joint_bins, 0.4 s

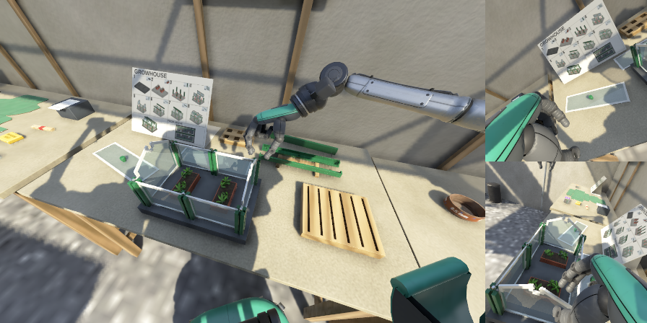R joints 110 70 -99 110 127 -57 -17, 443 -154 218, -27 27 -92, 59 80 6, 27, tips 15 26 124, 23 68 126, 6 68 125, -10 41 65, -22 40 58. L joints 66 69 -21 87 83 -91 -11, 520 441 318, 0 0 -100, -94 34 0, 19, tips 15 -23 124, 15 -70 125, 7 -44 74, -10 -40 66, -21 -39 59. Torso joints 238. Base. Head -14 37. Camera 141 -21 494, 69 -20 -69, -25 -97 3

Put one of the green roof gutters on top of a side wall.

145 148 115 123 98 136 158 91 128 128 128 128 128 128 128 128 128 128 128 128 128 128 129 127 128 128 128 128 129 128 50 128 128 128 128 128 128 128 128 128 128 128 128 128 128 128 129 128 128 128 128 128
